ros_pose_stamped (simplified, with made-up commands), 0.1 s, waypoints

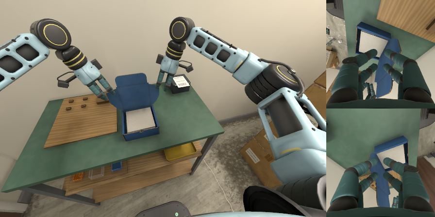R 554 -127 205, 4 30 -95, -93 35 7, 10, tips 19 -13 131, 19 13 131, -19 13 131, -19 -13 131. L 546 99 217, 4 -31 -95, 94 33 -7, 13, tips 19 14 132, 19 -14 131, -19 -14 131, -19 14 131. Base. Head -15 47. Camera 131 -20 522, 66 -18 -73, -26 -97 0
right_pose: {position: {x: 0.5542, y: -0.1272, z: 0.2048}, orientation: {x: -0.559, y: 0.815, z: 0.113, w: 0.104}}
right_gripper: {position: 0.0105}
right_thumb: {thumb_x: 0.0185, thumb_y: -0.0134, thumb_z: 0.1311}
right_index: {index_x: 0.0186, index_y: 0.0133, index_z: 0.1309}
right_middle: {middle_x: -0.0186, middle_y: 0.0133, middle_z: 0.1309}
right_ring: {ring_x: -0.0186, ring_y: -0.0132, ring_z: 0.1308}
left_pose: {position: {x: 0.5457, y: 0.0987, z: 0.2171}, orientation: {x: 0.565, y: 0.810, z: -0.115, w: 0.106}}
left_gripper: {position: 0.0127}
left_thumb: {thumb_x: 0.0186, thumb_y: 0.0145, thumb_z: 0.1315}
left_index: {index_x: 0.0186, index_y: -0.0144, index_z: 0.1310}
left_middle: {middle_x: -0.0186, middle_y: -0.0143, middle_z: 0.1313}
left_ring: {ring_x: -0.0186, ring_y: 0.0140, ring_z: 0.1313}
base: {forward: 0.0000, left: 0.0000, turn_left: 0.000}
head: {pan: -0.259, tilt: 0.815}

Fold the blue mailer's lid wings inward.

right_pose: {position: {x: 0.5905, y: -0.1102, z: 0.2176}, orientation: {x: -0.688, y: 0.700, z: 0.135, w: 0.135}}
right_gripper: {position: 0.0126}
right_thumb: {thumb_x: 0.0185, thumb_y: -0.0140, thumb_z: 0.1314}
right_index: {index_x: 0.0186, index_y: 0.0147, index_z: 0.1314}
right_middle: {middle_x: -0.0186, middle_y: 0.0147, middle_z: 0.1314}
right_ring: {ring_x: -0.0186, ring_y: -0.0146, ring_z: 0.1313}
left_pose: {position: {x: 0.5939, y: 0.1030, z: 0.2177}, orientation: {x: 0.696, y: 0.692, z: -0.137, w: 0.134}}
left_gripper: {position: 0.0131}
left_thumb: {thumb_x: 0.0186, thumb_y: 0.0136, thumb_z: 0.1310}
left_index: {index_x: 0.0186, index_y: -0.0147, index_z: 0.1307}
left_middle: {middle_x: -0.0186, middle_y: -0.0145, middle_z: 0.1309}
left_ring: {ring_x: -0.0186, ring_y: 0.0132, ring_z: 0.1309}
base: {forward: 0.0000, left: 0.0001, turn_left: 0.000}
head: {pan: -0.258, tilt: 0.815}
